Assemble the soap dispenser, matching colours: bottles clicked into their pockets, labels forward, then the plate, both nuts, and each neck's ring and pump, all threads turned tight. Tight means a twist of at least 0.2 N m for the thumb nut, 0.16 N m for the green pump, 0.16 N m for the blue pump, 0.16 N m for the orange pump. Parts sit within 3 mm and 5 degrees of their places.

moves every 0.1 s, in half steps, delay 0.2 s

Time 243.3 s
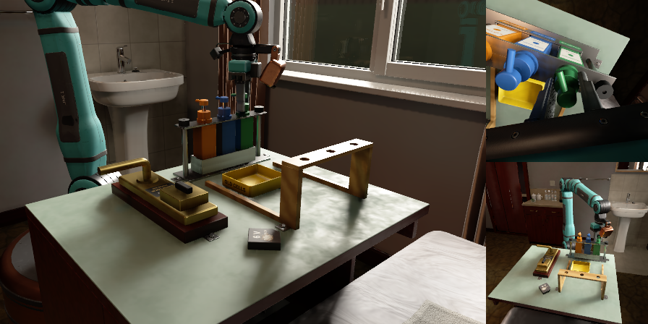C519 R498560526500600500548500588032

R499498501500640500500
R497498501500640500500
R497498501500640500500
R498498502500640500500
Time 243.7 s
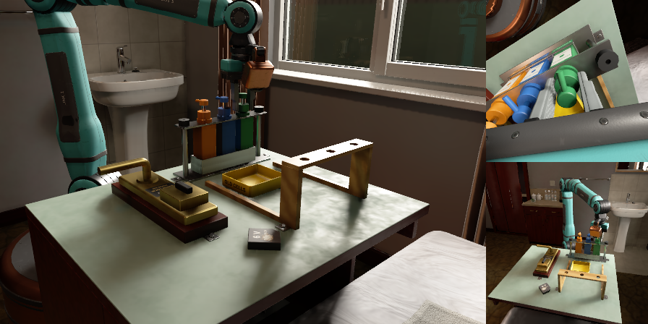C519 R498560526500600499597500525032

R498498502500640500500
R499498502500640500500
R498498501500640500500
R498498501500640500500
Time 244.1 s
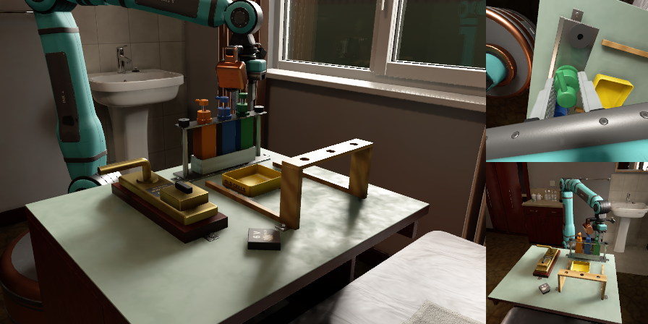C519 R498560526500600500584500446032

R499498502500640500500
R499498502500616500500
R499498502500574500500
hold
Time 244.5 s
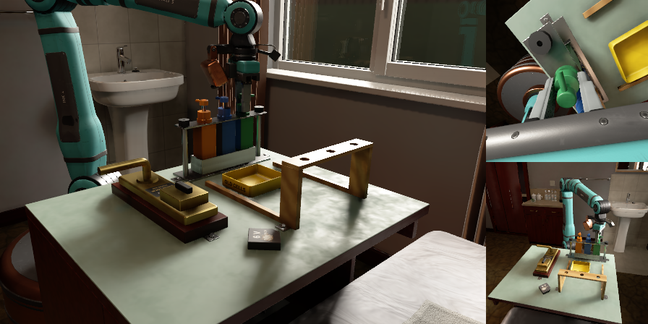C519 R498560526500600500519500402032

hold
hold
hold
R498498500500498500511
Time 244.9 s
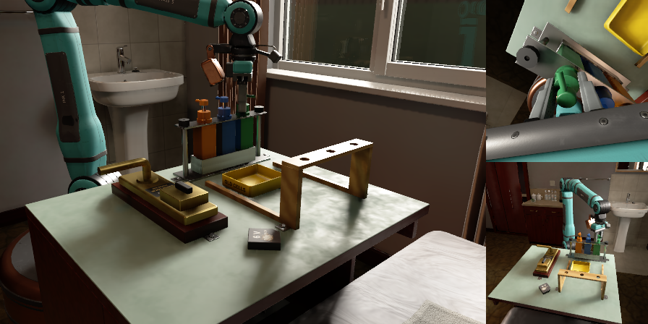C519 R498560526500600500496500400032

hold
hold
hold
R498490502
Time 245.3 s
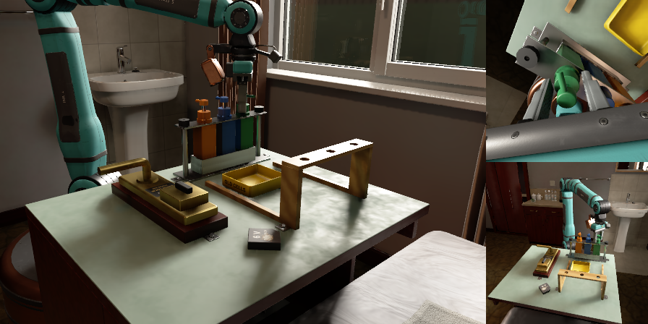C519 R498560526500600500496500400043

R498452502
R498416502500492500500
R498420500500454500500
R498454500500410500500
R498484500500376500500
